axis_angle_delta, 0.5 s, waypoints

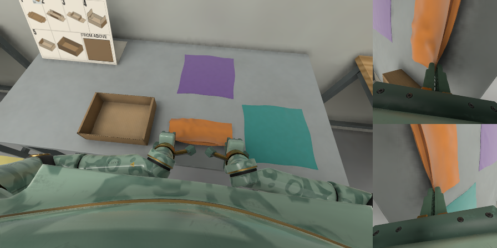R 337 -127 807, 62 2 -78, 78 1 62, 3. L 337 93 806, 64 0 -77, -77 0 -64, 4. Base. Head 7 63. Camera 113 7 1400, 45 5 -89, 12 -99 0

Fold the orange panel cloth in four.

right position: -1.8 0.0 0.4; rotation: -0.14 0.99 0.01 1.7; gripper: 0.2
left position: -1.8 0.0 0.4; rotation: -0.14 0.95 0.28 1.6; gripper: 0.6
base: 0.0 0.0 0.0
